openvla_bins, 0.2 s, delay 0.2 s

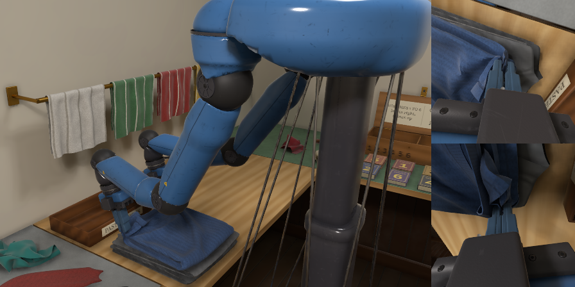R -181 200 1477, 24 95 19, -85 11 52, 3. L -289 265 1288, 24 95 19, -84 11 52, 7. Base. Camera 769, 2 -94 -33

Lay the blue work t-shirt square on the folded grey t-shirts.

127 129 129 127 128 127 0 127 128 129 127 128 127 17 128 128 128
